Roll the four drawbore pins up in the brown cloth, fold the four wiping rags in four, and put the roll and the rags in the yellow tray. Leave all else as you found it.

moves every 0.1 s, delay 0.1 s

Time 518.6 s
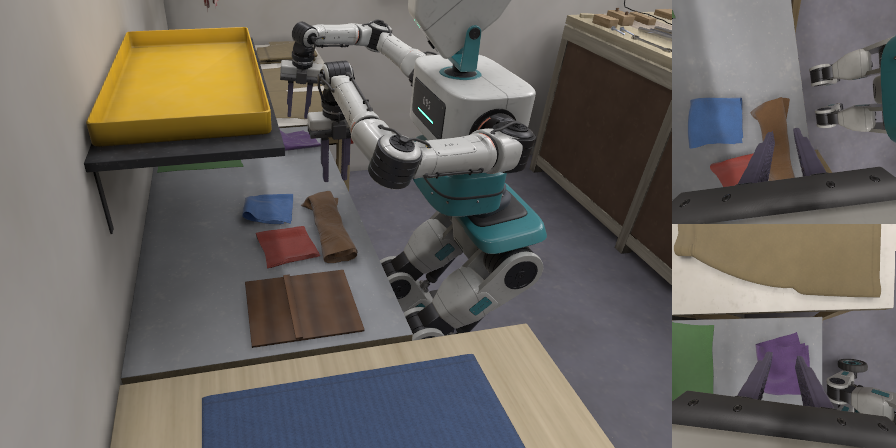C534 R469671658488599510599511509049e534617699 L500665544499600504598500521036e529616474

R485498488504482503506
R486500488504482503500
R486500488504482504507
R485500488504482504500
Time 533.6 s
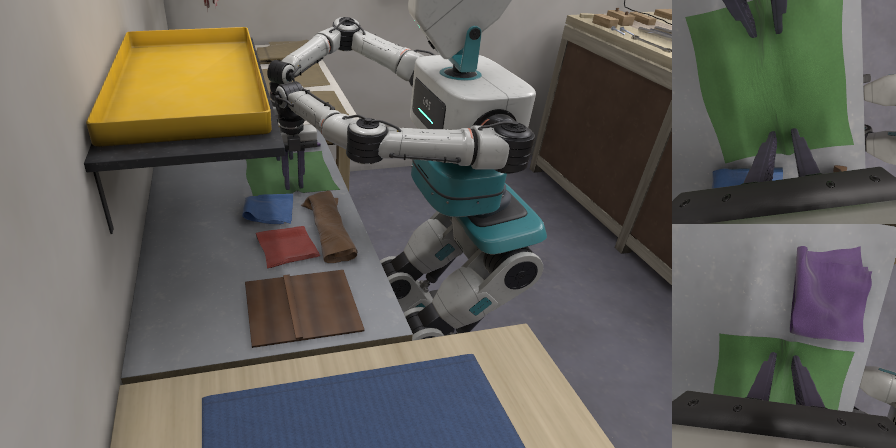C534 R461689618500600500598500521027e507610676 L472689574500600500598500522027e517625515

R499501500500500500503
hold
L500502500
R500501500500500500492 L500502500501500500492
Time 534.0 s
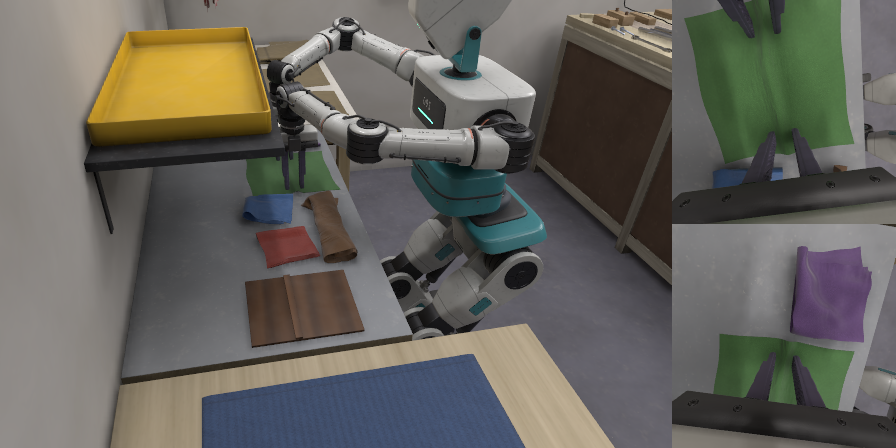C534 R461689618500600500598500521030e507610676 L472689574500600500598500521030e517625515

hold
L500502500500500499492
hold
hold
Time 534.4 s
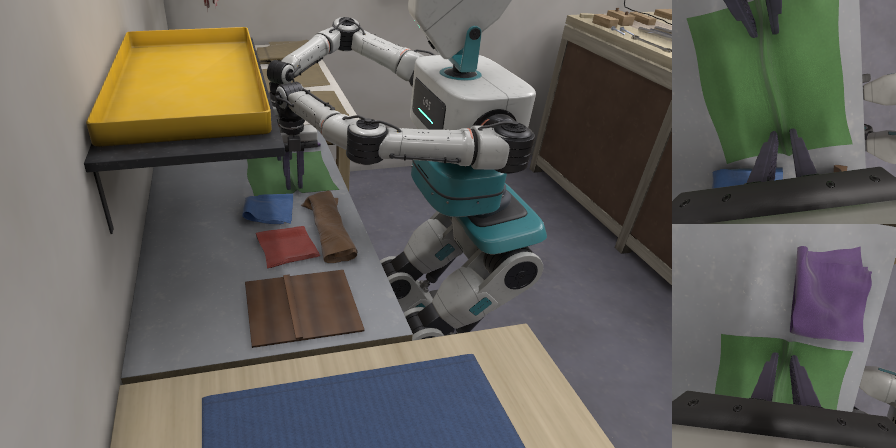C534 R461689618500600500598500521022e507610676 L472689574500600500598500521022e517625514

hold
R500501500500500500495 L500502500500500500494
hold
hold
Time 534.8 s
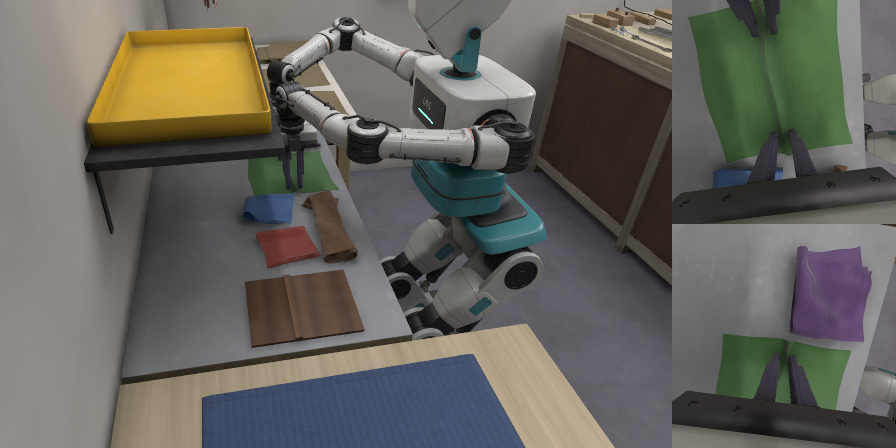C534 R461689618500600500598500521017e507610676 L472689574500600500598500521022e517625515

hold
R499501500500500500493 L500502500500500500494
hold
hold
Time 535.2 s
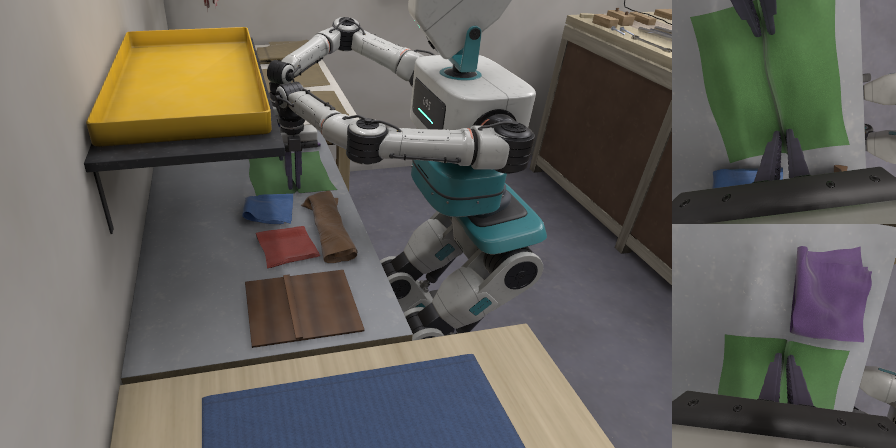C534 R461689618500600501598500521010e507610676 L472689574500600500598500521011e517625515

hold
R500501500500500500497 L500502500500500499497
L500502500500500499497
R500501500500500500504
hold
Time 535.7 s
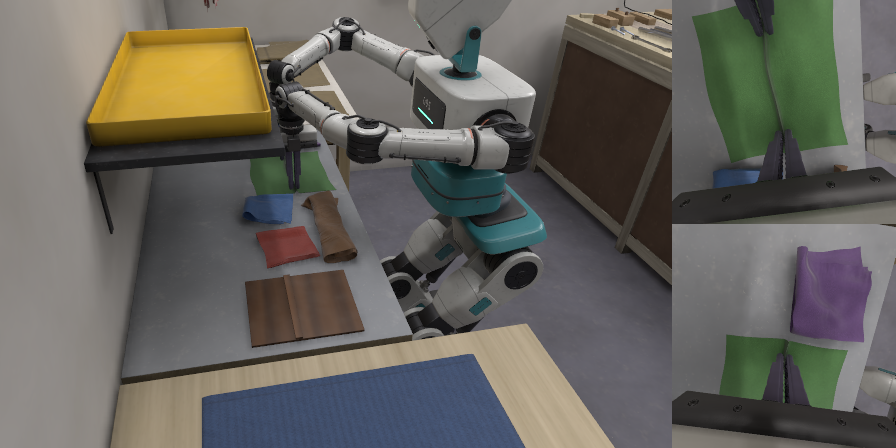C534 R461689618500600501598500521004e507610676 L472689574500600500598500521005e517625515

R500501500500500500495 L500502501500500500495
hold
hold
L501502500
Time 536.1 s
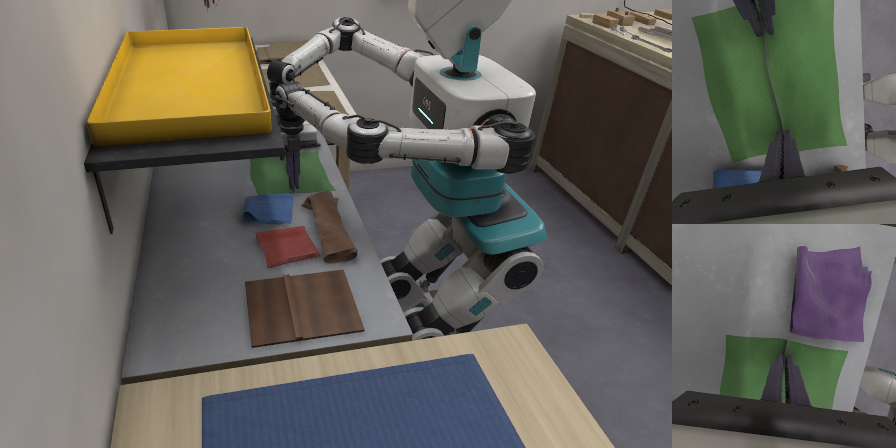C534 R461689618500600501598500521006e507610676 L472689574500600500598500521002e517625515

hold
hold
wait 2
R500496500499500502500 L500497500500500502500
R500490500498500505500 L500491500500500506500
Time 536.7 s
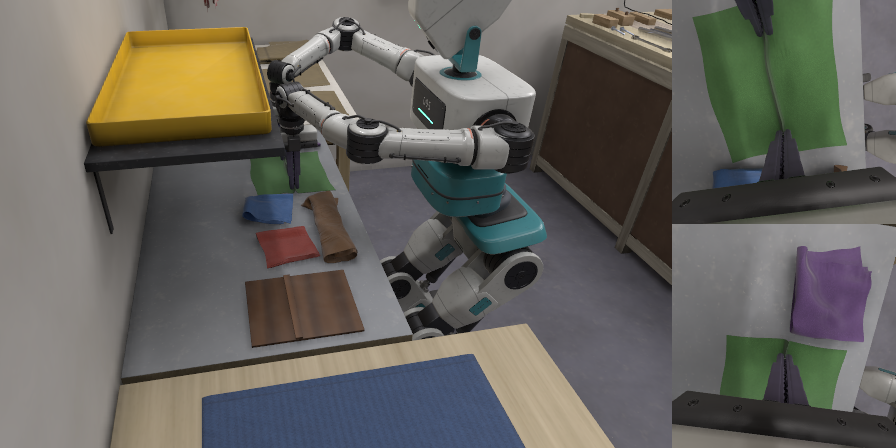C534 R461689618500600501598500521002e507610676 L472689574500600500598500521002e517625515

R499482500497500509500 L499483500499500509500
R498478500497500511500 L499478500499500510500
R498477500497500511500 L498477500498500511500
R497477499497500510500 L497476500498500511500
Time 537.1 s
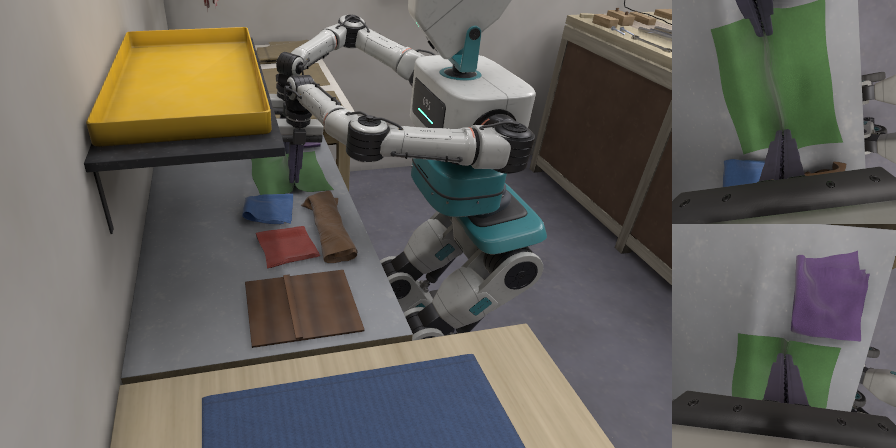C534 R461683618488599497597513521002e512609682 L471683574488599499597512521002e518621510

R496475499497500509500 L496475500498500510500
R495474499497500508500 L495474499499500508500
R494473498498500507500 L494473498499500507500e503481498
R492473498498500507500 L492473498499500508500
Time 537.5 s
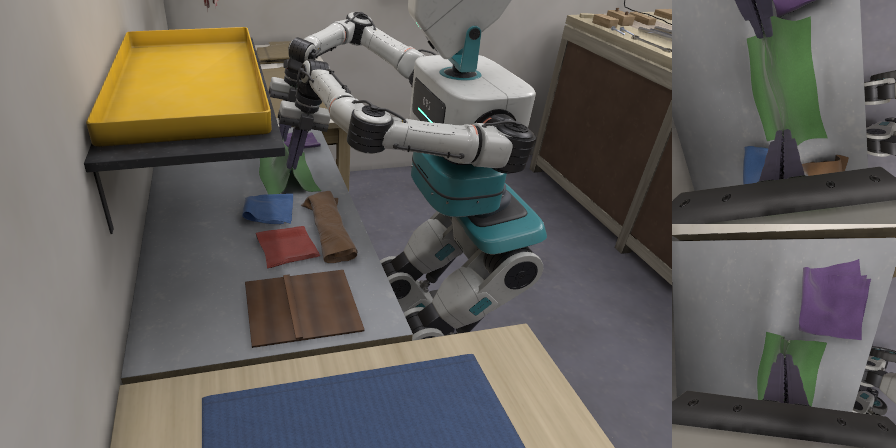C534 R459672618474596492594527520002e517608686 L470672574473596497594527520002e518614508

R490475498498499508500 L490476498499500508500
R488480498498499508500 L488480497499500508500
R487488497498500507500 L487487497499501508500
R485494497497500507500 L485494497499501508500
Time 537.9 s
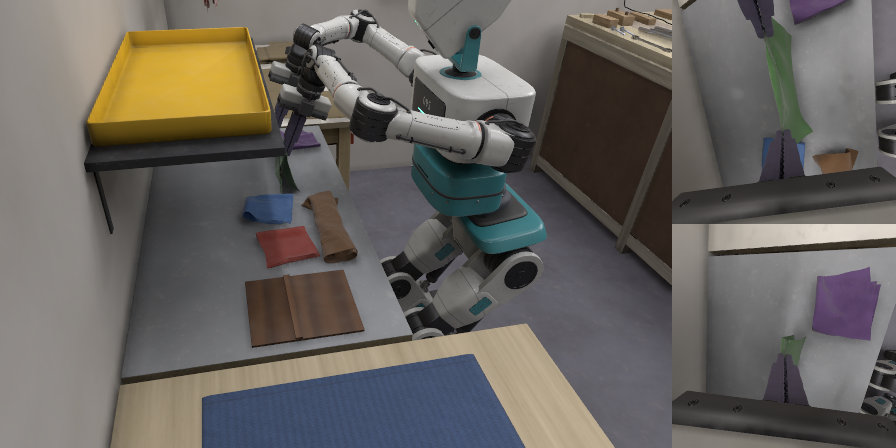C534 R455661617463592489590538520002e519606688 L465661573462592495590538520002e520608507

R480498496497500508500e500501500 L480498496499500507500
R477500496498499507500e498499498 L477499495500500507500
R480500495498499505500 L480500495500501506500
R485500497498500504500 L485500497500501504500
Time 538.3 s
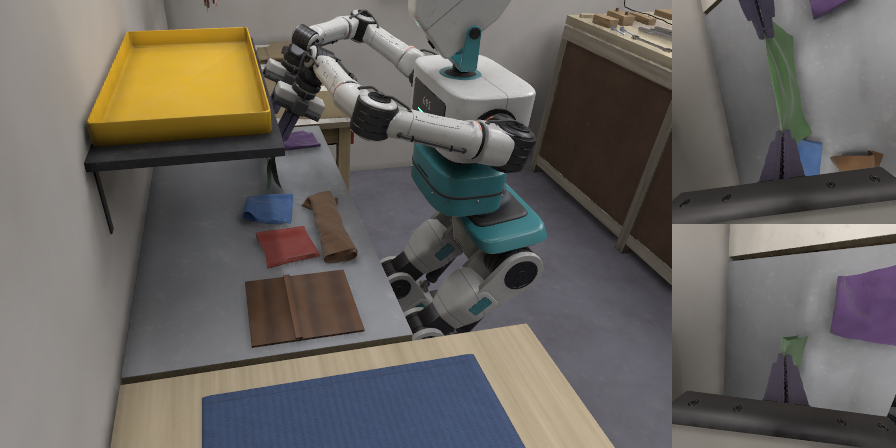C534 R447659615454588486586548519002e519606687 L457659571452588494586548519002e520607507

R493500499 L492500499500500502500
hold
R500500500
hold
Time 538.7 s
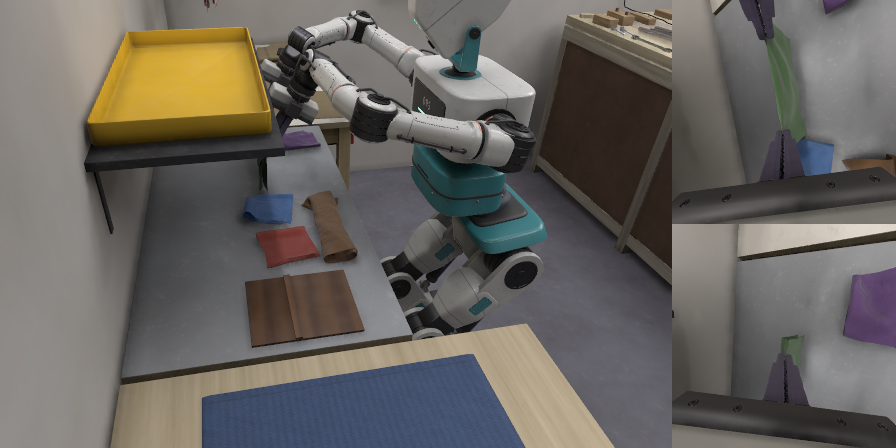C534 R443659614451586484584551518002e518607687 L453659570449586495584551518002e520608506

L500500499
hold
hold
hold
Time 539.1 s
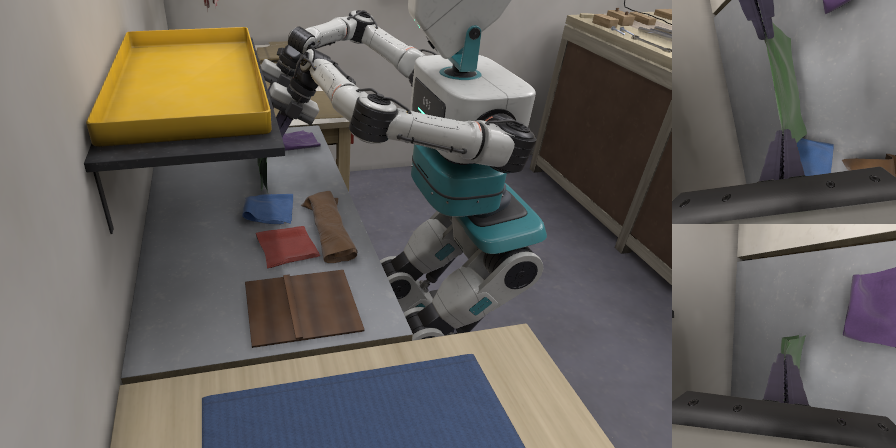C534 R443659614451586484584551518002e518607687 L453659570449586495584551518002e520608506

hold
hold
hold
hold
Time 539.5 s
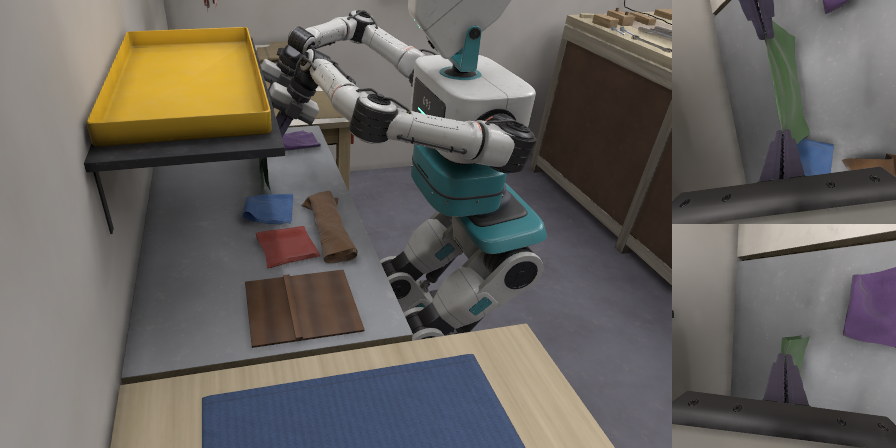C534 R443659614451586484584551518002e518607687 L453659570449586495584551518002e520608506

hold
hold
hold
hold
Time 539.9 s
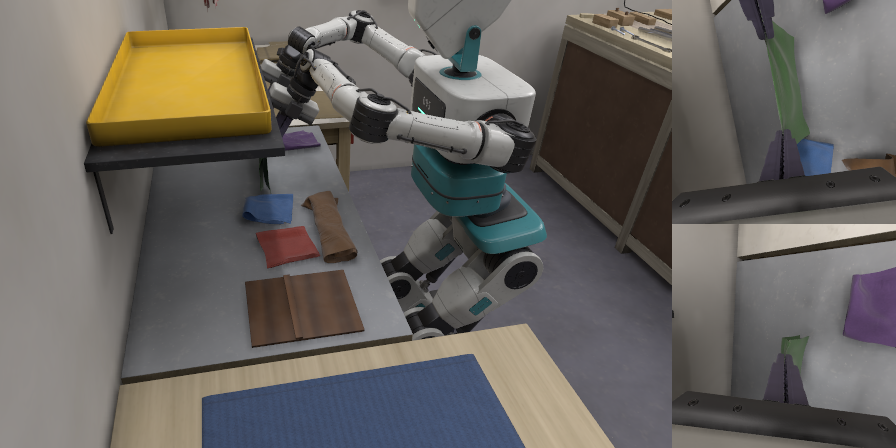C534 R443659614451586484584551518002e518607687 L453659570449586495584551518002e520608506

hold
hold
hold
hold
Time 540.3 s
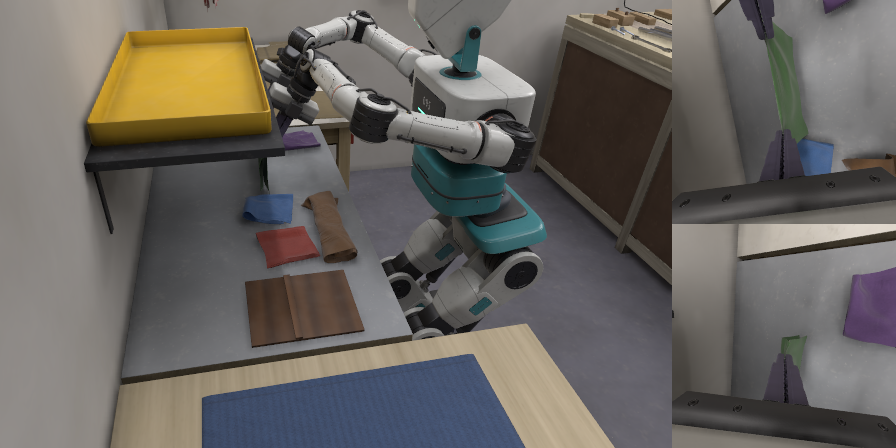C534 R443659614451586484584551518002e518607687 L453659570449586495584551518002e520608506

hold
hold
hold
hold
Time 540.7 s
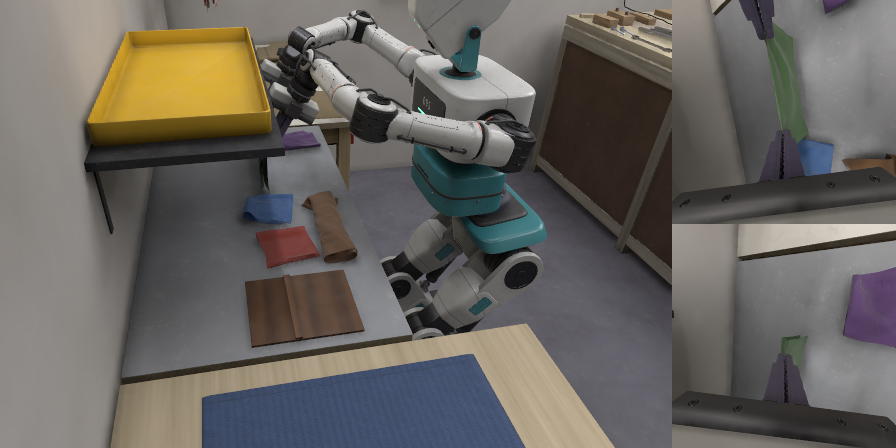C534 R443659614451586484584551518002e518607687 L453659570449586495584551518002e520608506

R502504500 L503504501
R506508501 L506509501
R510512502 L509512502
R513513503 L513513503
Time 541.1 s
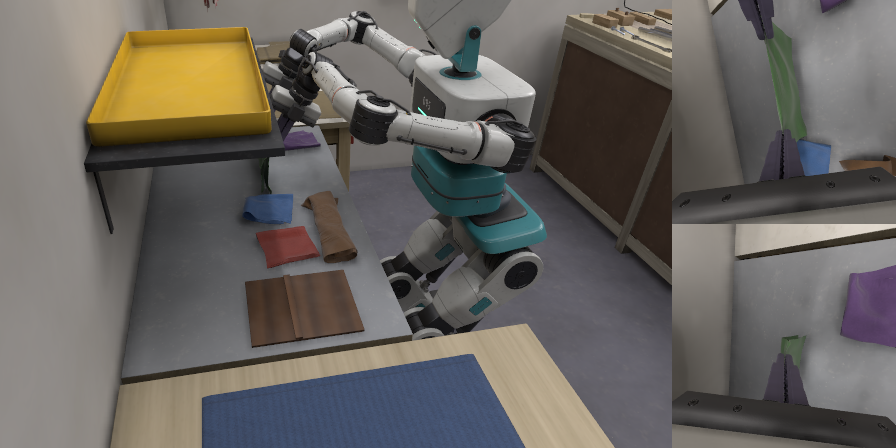C534 R444661614451586484584551518002e519608688 L455661571449586495584551518002e520609506

R515513503499499501500 L515513503500500501500
R516512503 L516512503
R517512503499499500500 L517512504501501501500e500501496
R516512504498499500500 L517512504
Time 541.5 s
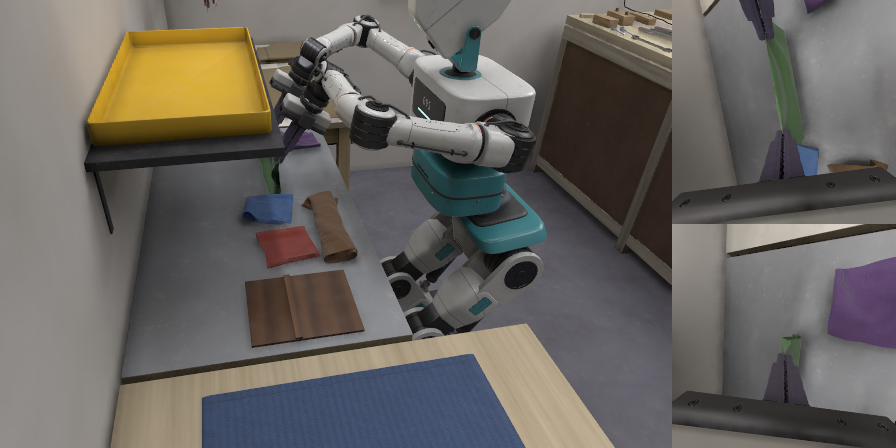C534 R451667616450585483583553518002e523611692 L462667572448585495583552518002e519611504

R516512504498499501500 L516512503500500501500
R515513503498499501500 L515513503500500501500
R515514503498499501500 L515514503500501501500
R515514504498499501500 L514514503500501502500
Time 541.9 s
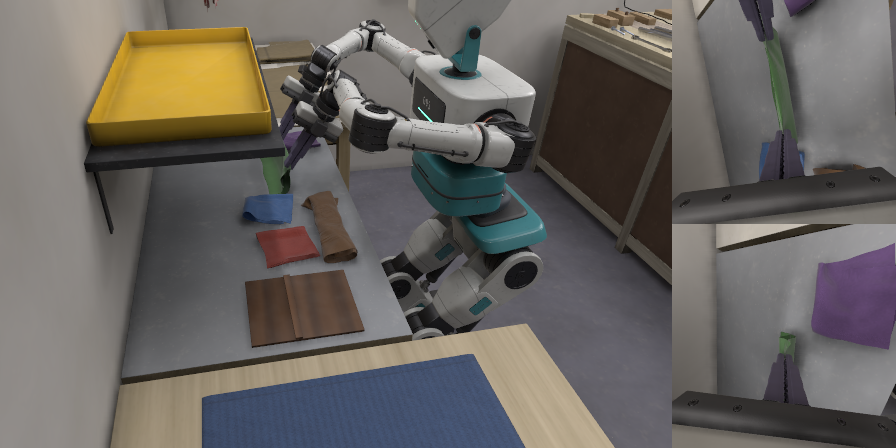C534 R457672617449584480582554518002e528616696 L468672574446584496582554518002e519612503

R514513503498499501500 L515514503
R514514503498499500500 L515514503501500501500
R514514503498499500500 L514514503
R514515503 L513514503500500501500
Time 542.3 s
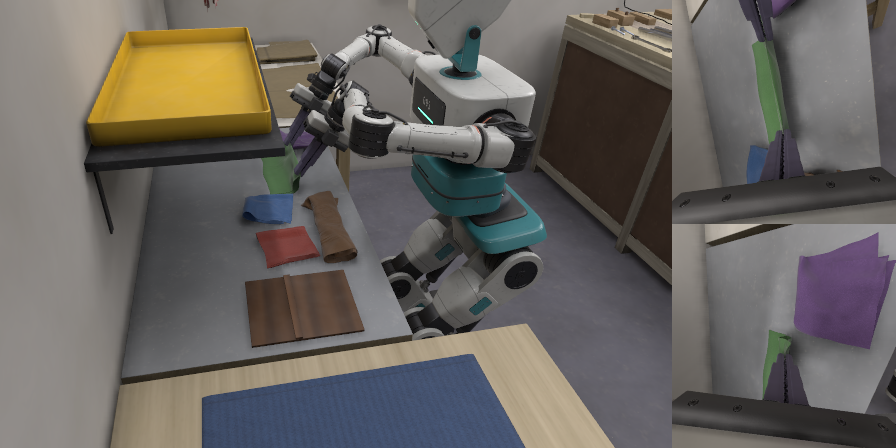C534 R465679619449582476581556518002e535621700 L475679575444583497581556518002e519615502

R513515503499499501500 L513515503
R512514503498499501500 L513516502500501501500
R511512503 L510512502
R507509502 L507508501
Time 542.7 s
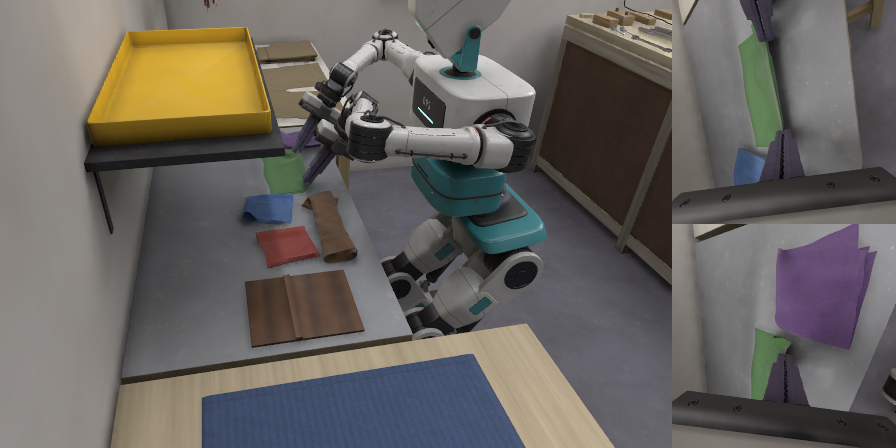C534 R470685620448581474580557517002e541625703 L480685576443582498580557517002e518618503

R503504501 L503504500
hold
hold
L500500500
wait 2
R498500500500500500510 L499499499501500501510
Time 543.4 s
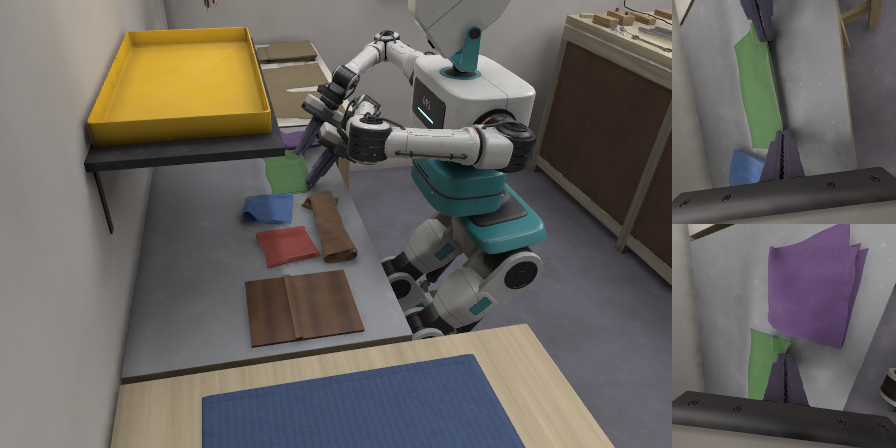C534 R472687620448581473580557517002e543626704 L482687577443582498581557517002e518619504

R496499500 L497499499
R497499499 L497499499500500500500
R498498499500499500505 L497499500500500500505
L498499500500500500500
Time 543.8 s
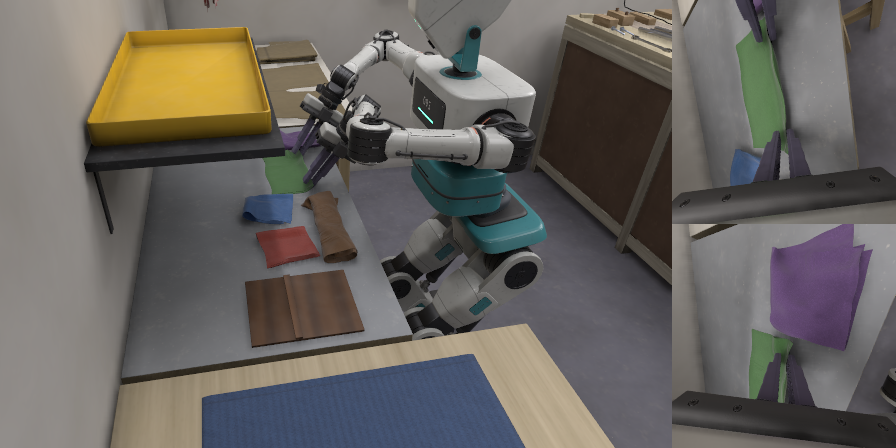C534 R471687620448581473580557517012e542626703 L481687576442582499580557518012e518619503

R500499500 L500499500
R504500501500500498500 L504499501500500498500
R509499502501500496500 L509500502501500495500e500498500
R513500503501500495500 L512500503501500494500e500498500
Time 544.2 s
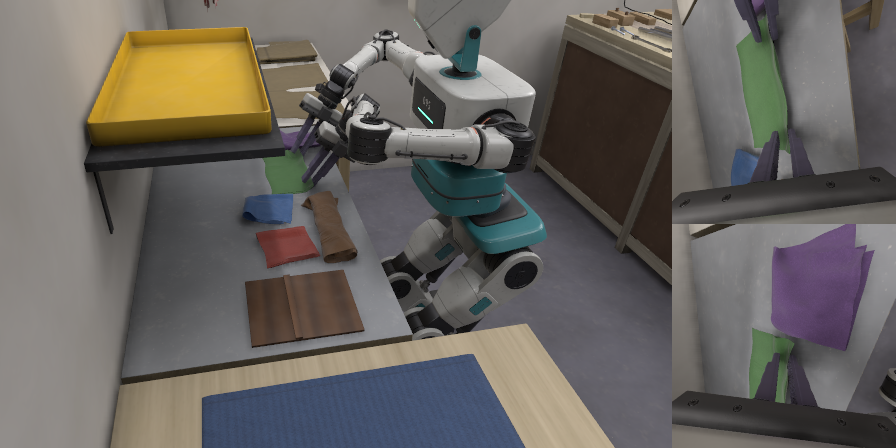C534 R471686620450582473581556518016e542626703 L481686576443582499581556517017e518619503

R515500503501500494503 L514500503501500495500e500500500
R513499503502501493500 L514499503501500494500
R510495502503501493504 L511496502501500492504
R508490501503501492500 L507491502501499491500
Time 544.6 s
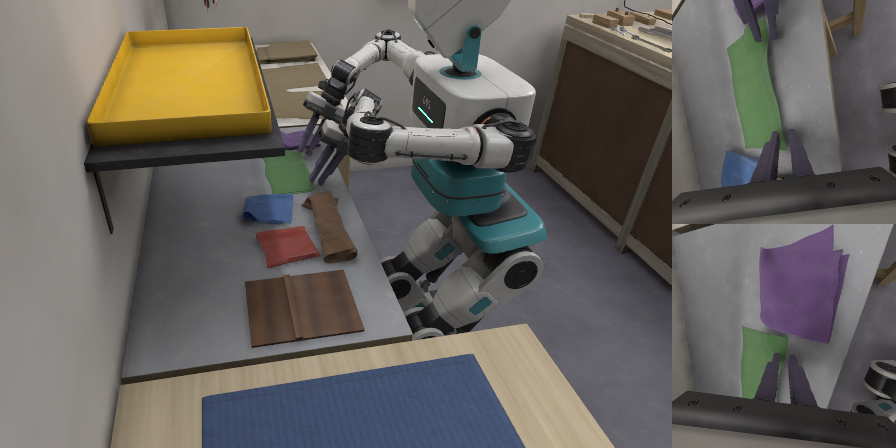C534 R476686621456586474585549519016e543625704 L486686578449586500585550518017e518619503

R506485501504500491504 L506486502502499490505
R505487500505497492500 L505484501501500491500
R503491499505492495504 L504485498501500492507
R501495498505487498500 L505487495501500494500
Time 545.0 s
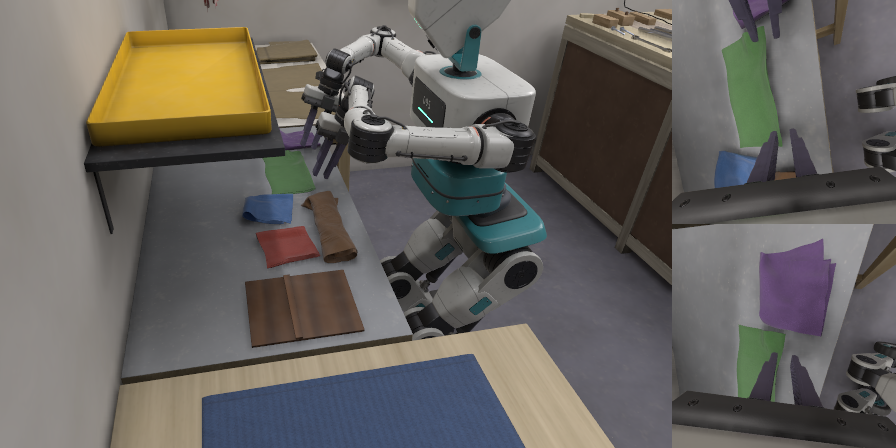C534 R480680622468592480590536522025e537621701 L490681578463593501591536520022e518617502

R500496496506484500505 L504488491500500495500
R500497495506483500500e490491494 L505488486500500496500
R500498493506482500505e489488493 L505488482501500496500
R499497492506482501500 L506488480501499495500
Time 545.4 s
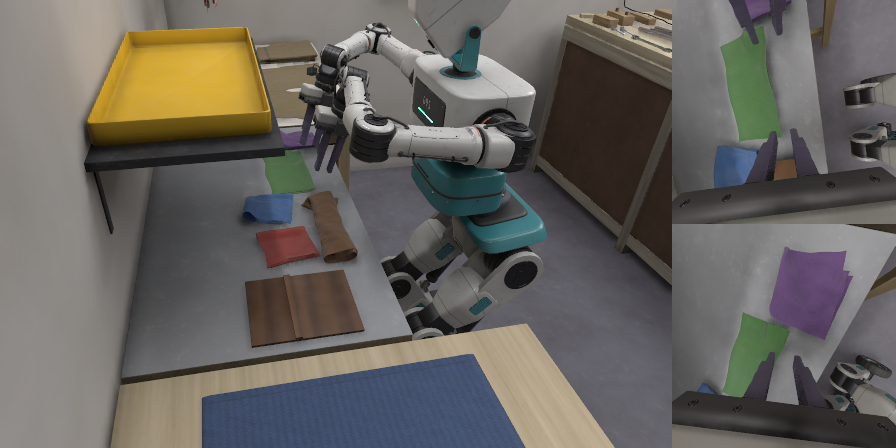C534 R480679621473594481585532542034e533618699 L492676575471596502594528520024e519616498

R499498491506482500504 L507489478500499495504e506494480
R499499491505482500500 L507491476500500495500e507495478
R499499491505482501505 L507491475500500495505
R499499490506482501500 L507491476500500495500
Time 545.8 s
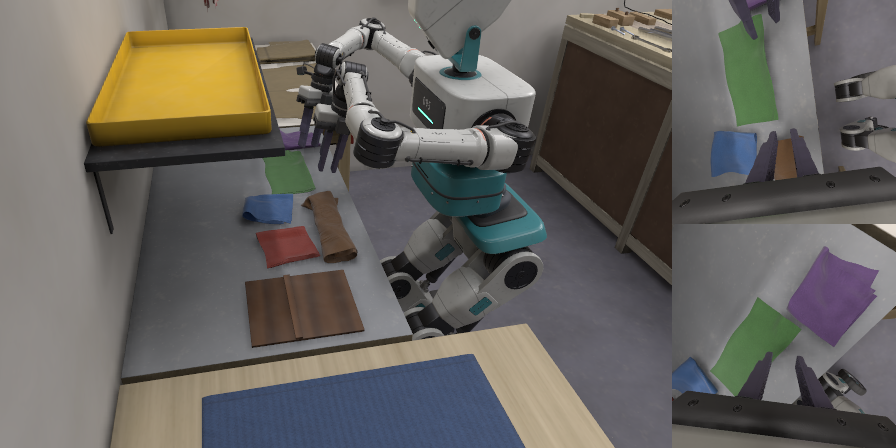C534 R480678617478596483570528566043e527614695 L495671566477597503595522521024e522614489

R498500490506482500505 L507492477500500496500
R498500491505483500500 L507494478501500496500
R499500492505483501504 L507495479501500496500
R500501491505484501500 L506495480500500496500
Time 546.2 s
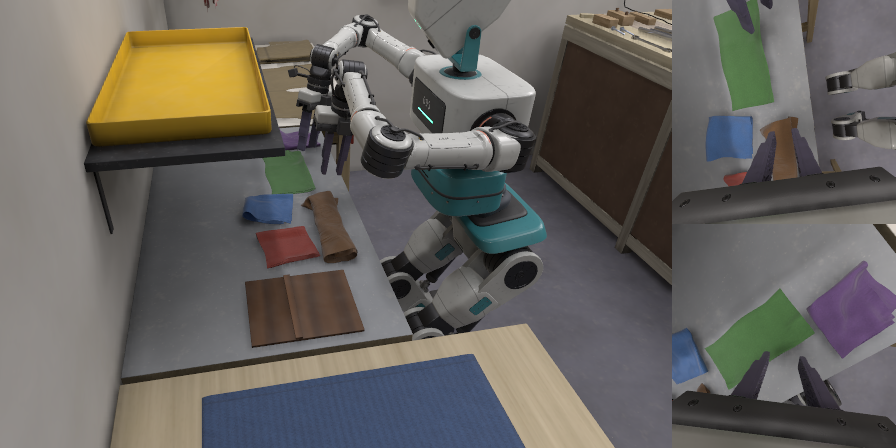C534 R479677612482597486546521586053e521611691 L498667555484599505597515521029e526614480

R499502490505484500505 L506495481500500496503
R498503490505484500500 L506496481500500496500
R498504489505484501504 L506496480500500496504
R499505489505484501500 L506496480501500497500
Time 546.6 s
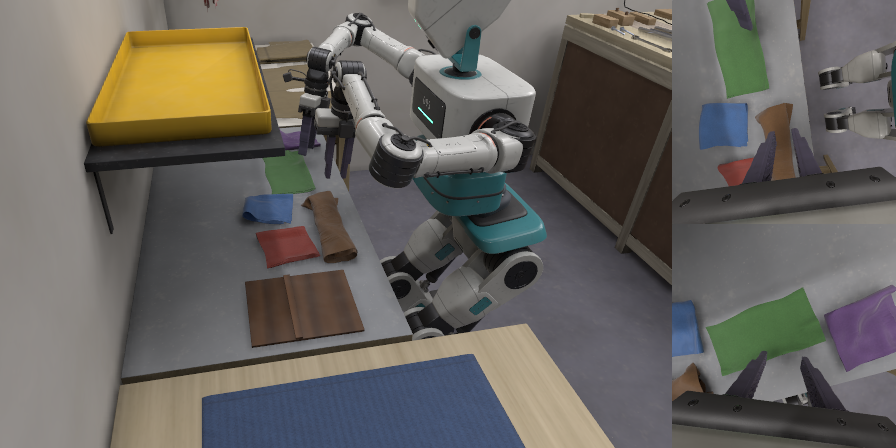C534 R479678608485598489522514596062e516608686 L501665546490599505597509521029e529615473

R499505489505484500505e488493485 L506497480501500497500
R498505489505484500500e489492485 L507497480500500496500
R498506488505484501504 L507497480500500496503
R499507488505484501500 L506498481500500497500
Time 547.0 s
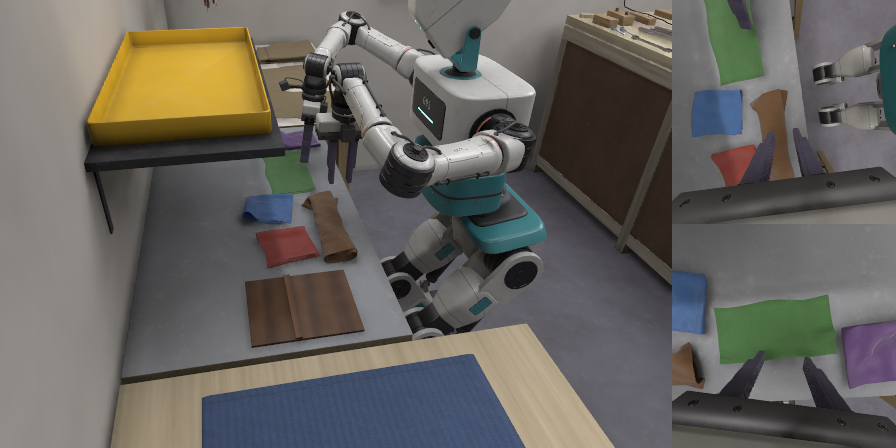C534 R478680603486599494498506600071e510606679 L504663537495600506598504521033e534616466

R498507489504486501500 L506499482500500497500
R499504493503491500500 L504500488
R500502498501497500500
R500500500
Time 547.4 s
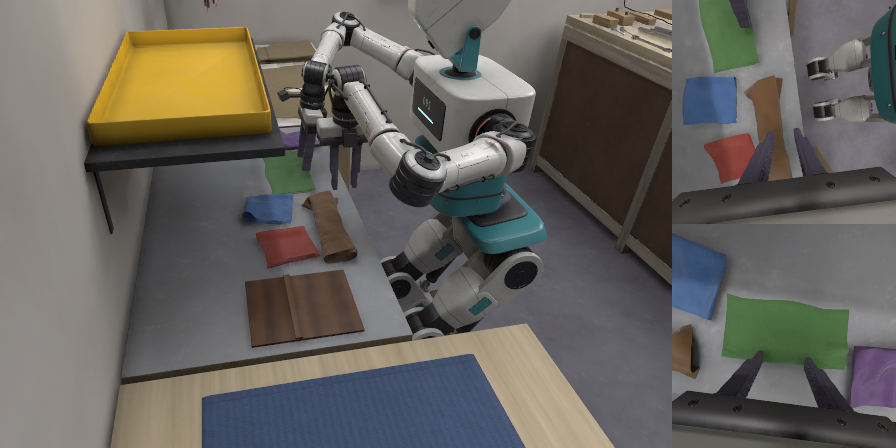C534 R477683599486599497478500598075e506605673 L506662530499600507598500521036e538617460

hold
R500500500
R497504500
R495509500
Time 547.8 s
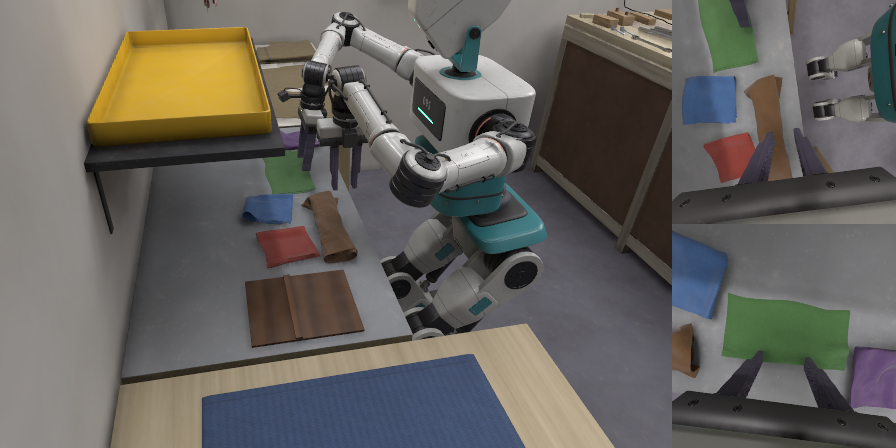C534 R477683599486599497478500598075e506605673 L506663530499600507598500521036e538617461

R495510499
R497508499
R499506500
R500505500
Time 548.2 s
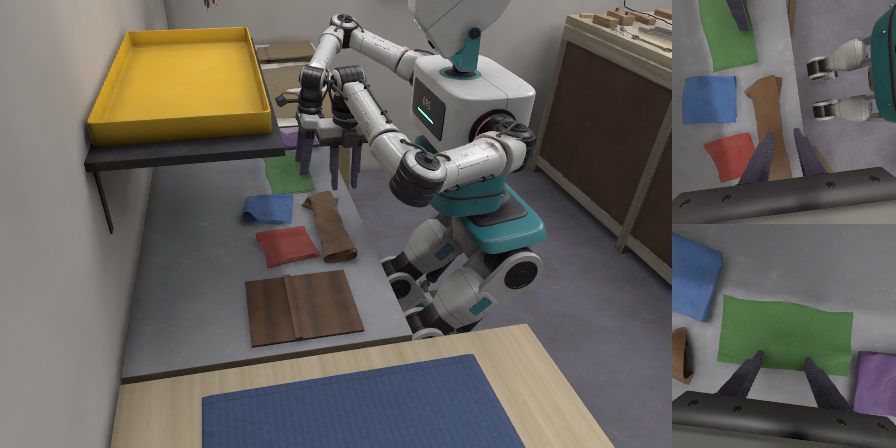C534 R475687599486599497478500598075e505607672 L506663530499600507598500521036e538617461

R500504500
R500503500
R500502500
hold
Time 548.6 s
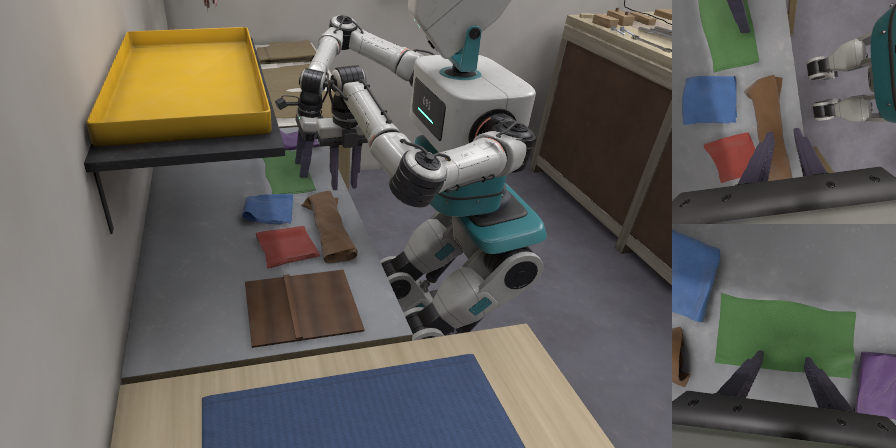C534 R475689599486599497478500598075e505608672 L506663530499600507598500521036e538617461

hold
R500501500500500500490
R500501500500500500490
R500501500500500500490
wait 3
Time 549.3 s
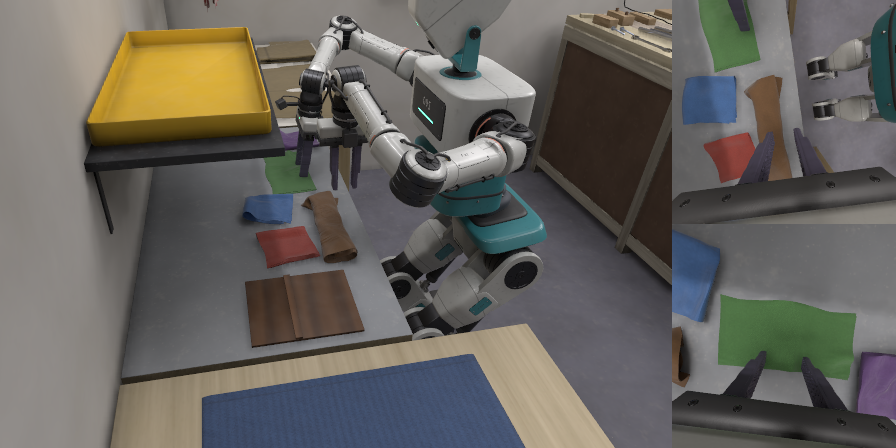C534 R475689599486599497478500598065e505608672 L506663530499600507598500521036e538617461

R500501500500500500492
hold
hold
hold
R500501500500500500492
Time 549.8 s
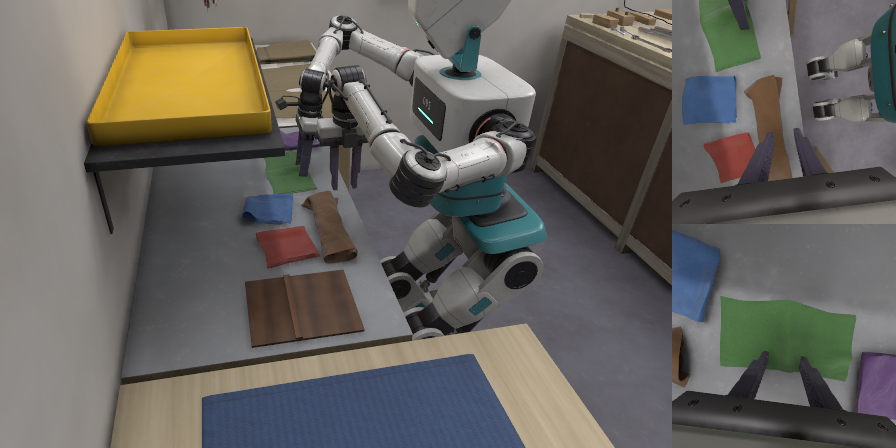C534 R475689599486599497478500598057e505608672 L506663530499600507598500521036e538617461

hold
hold
hold
R500501500500500500493
hold
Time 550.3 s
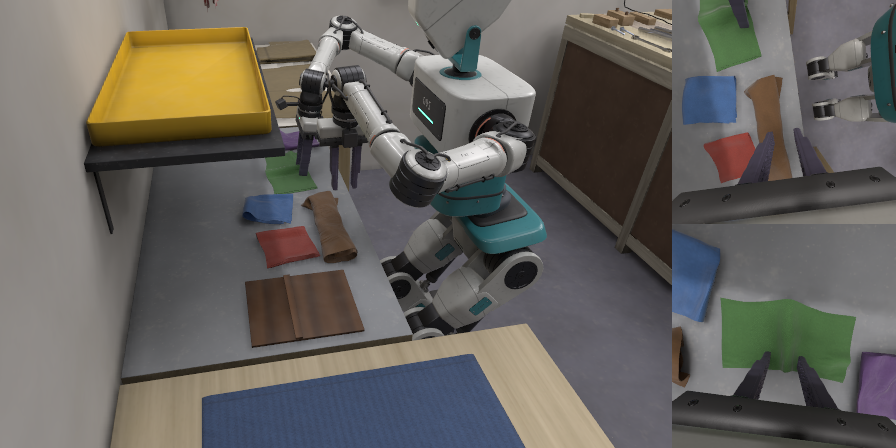C534 R475689599486599497478500598042e505608672 L506663530499600507598500521036e538617461

hold
hold
R500501501500500500490
R500501501500500500490
R500501500500500500504
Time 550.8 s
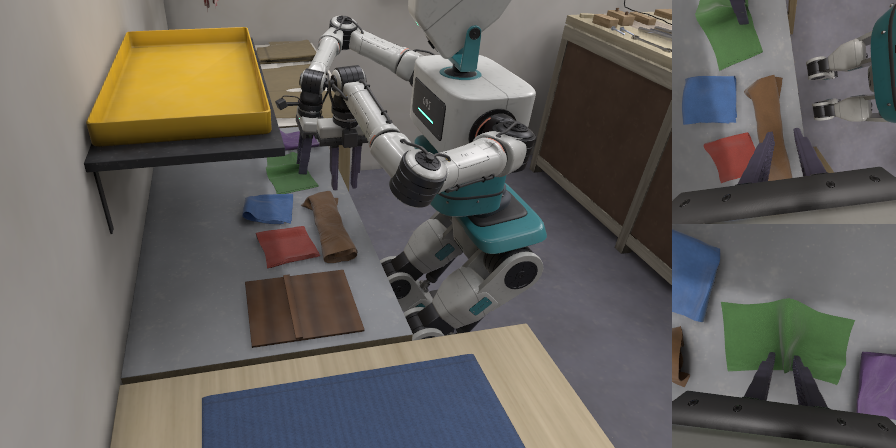C534 R475689599486599497478500598032e505608672 L506663530499600507598500521036e538617461

hold
R500501500500500500494
R500501500500500500490
R500501500500500500490
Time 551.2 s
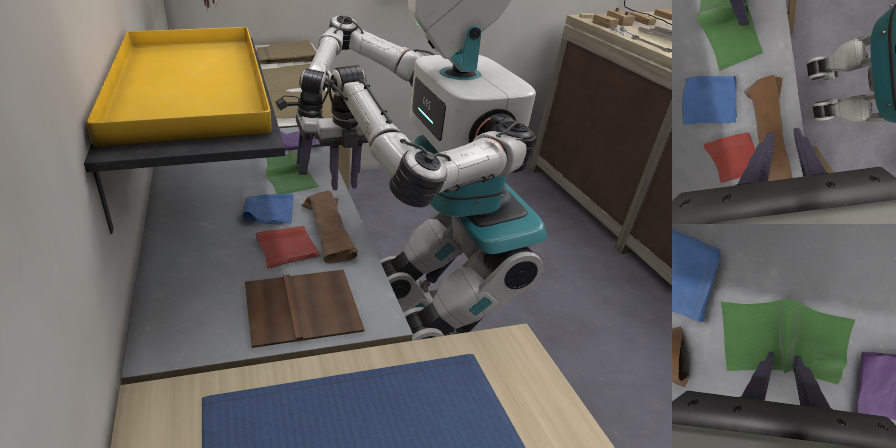C534 R475689599486599497478500598036e505608672 L506663530499600507598500521036e538617461

R500501500500500500490
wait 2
R500501501501500500492
hold
R500501500500500500491
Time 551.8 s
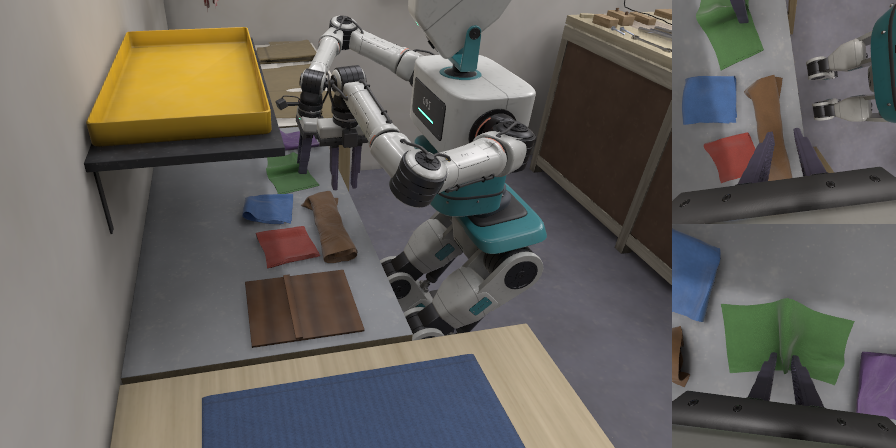C534 R476689599486599497478500597026e505608672 L506663530499600507598500521036e538617461

hold
hold
R499501500500500500503
R499501500500500500493
hold
